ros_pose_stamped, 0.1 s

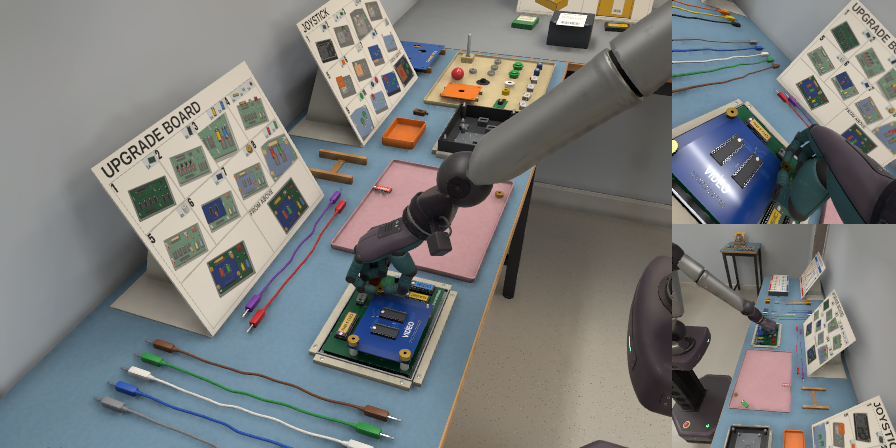R 522 141 29, -1 0 -100, 98 22 -1, 3, tips 18 34 106, 18 59 108, 6 45 62, -10 43 56, -22 42 50. Base. Camera 275 859 693, 33 -75 -57, -92 -39 -3
pose: {position: {x: 0.5221, y: 0.1412, z: 0.0290}, orientation: {x: -0.624, y: -0.781, z: 0.003, w: 0.002}}
gripper: {position: 0.0030}
thumb: {thumb_x: 0.0179, thumb_y: 0.0337, thumb_z: 0.1056}
index: {index_x: 0.0184, index_y: 0.0587, index_z: 0.1078}
middle: {middle_x: 0.0063, middle_y: 0.0448, middle_z: 0.0624}
ring: {ring_x: -0.0098, ring_y: 0.0434, ring_z: 0.0556}
little: {little_x: -0.0222, little_y: 0.0422, little_z: 0.0505}
base: {forward: 0.0000, left: 0.0000, turn_left: 0.000}

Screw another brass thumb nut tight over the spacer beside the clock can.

pose: {position: {x: 0.5214, y: 0.1404, z: 0.0282}, orientation: {x: -0.721, y: -0.693, z: 0.003, w: 0.003}}
gripper: {position: 0.0000}
thumb: {thumb_x: 0.0174, thumb_y: 0.0382, thumb_z: 0.1030}
index: {index_x: 0.0197, index_y: 0.0509, index_z: 0.1043}
middle: {middle_x: 0.0063, middle_y: 0.0448, middle_z: 0.0632}
ring: {ring_x: -0.0099, ring_y: 0.0436, ring_z: 0.0555}
little: {little_x: -0.0219, little_y: 0.0422, little_z: 0.0504}
base: {forward: -0.0001, left: 0.0000, turn_left: 0.000}
